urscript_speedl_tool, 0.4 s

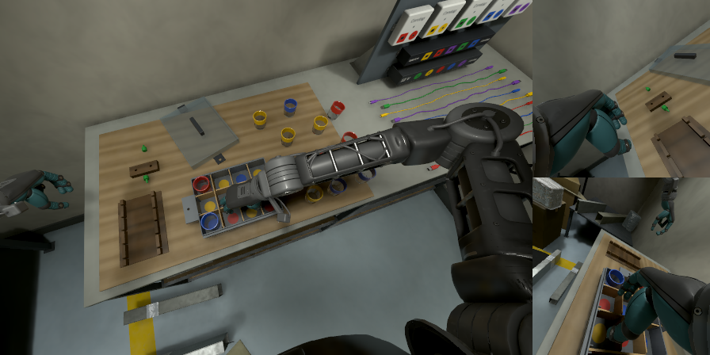R -68 584 159, -1 100 2, -100 0 -4, 61, tips 15 9 125, 24 84 125, 7 85 126, -10 40 66. L -525 496 164, 0 100 0, 33 0 -94, 27, tips 15 -26 124, 23 -68 125, 6 -68 125, -10 -40 66. Base. Camera 696, 0 91 40, 100 0 0

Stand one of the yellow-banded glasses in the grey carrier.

speedl(in_tool([-0.031, -0.159, 0.001, -0.01, 0.01, -0.72]), a=5) # right
rq_move(93) # right
set_thumb([0.000, 0.000, 0.000]) # right
set_index([0.000, 0.000, 0.000]) # right
set_middle([0.000, 0.000, 0.000]) # right
set_ring([0.000, 0.000, 0.000]) # right
speedl(in_tool([0.000, 0.000, 0.000, 0.00, 0.00, 0.00]), a=5) # left
rq_move(182) # left
set_thumb([0.000, 0.000, 0.000]) # left
set_index([0.000, 0.000, 0.000]) # left
set_middle([0.000, 0.000, 0.000]) # left
set_ring([0.000, 0.000, 0.000]) # left
set_base([0.000, 0.000, 0.000])
